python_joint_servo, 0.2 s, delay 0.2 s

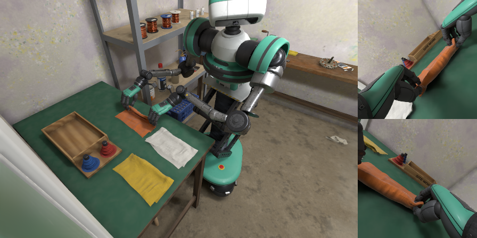R joints -7 24 15 120 35 -49 -9, 496 -327 811, 37 4 -93, 92 11 37, 0, tips 15 43 122, 21 57 125, 4 58 124, -13 55 122, -27 56 109. L joints 56 11 -86 104 -9 -81 79, 459 -130 814, 37 -8 -93, -90 21 -38, 0, tips 16 -43 123, 22 -58 126, 3 -56 125, -13 -52 122, -28 -54 109. Torso joints 226. Base. Camera 824 493 1488, -48 -55 -68, -74 67 -1
right.servo_j([-0.125, 0.424, 0.255, 2.088, 0.618, -0.856, -0.149])
right.gripper.move(0.000)
right.move_thumb(0.015, 0.043, 0.122)
right.move_index(0.021, 0.057, 0.125)
right.move_middle(0.004, 0.058, 0.124)
right.move_ring(-0.013, 0.055, 0.122)
right.move_little(-0.027, 0.056, 0.109)
left.servo_j([0.983, 0.200, -1.502, 1.812, -0.156, -1.407, 1.372])
left.gripper.move(0.000)
left.move_thumb(0.016, -0.043, 0.123)
left.move_index(0.022, -0.058, 0.126)
left.move_middle(0.003, -0.056, 0.125)
left.move_ring(-0.013, -0.052, 0.122)
left.move_little(-0.028, -0.054, 0.109)
torso.move(0.226)
base.move(0.000, 0.000, 0.000)

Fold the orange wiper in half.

right.servo_j([-0.149, 0.416, 0.266, 2.104, 0.612, -0.849, -0.146])
right.move_thumb(0.017, 0.051, 0.119)
right.move_index(0.021, 0.049, 0.122)
right.move_middle(0.004, 0.057, 0.124)
right.move_ring(-0.013, 0.054, 0.122)
right.move_little(-0.027, 0.057, 0.109)
left.servo_j([0.974, 0.199, -1.507, 1.817, -0.162, -1.411, 1.375])
left.move_thumb(0.016, -0.055, 0.118)
left.move_index(0.021, -0.049, 0.122)
left.move_middle(0.004, -0.052, 0.123)
left.move_ring(-0.013, -0.053, 0.122)
left.move_little(-0.027, -0.054, 0.109)
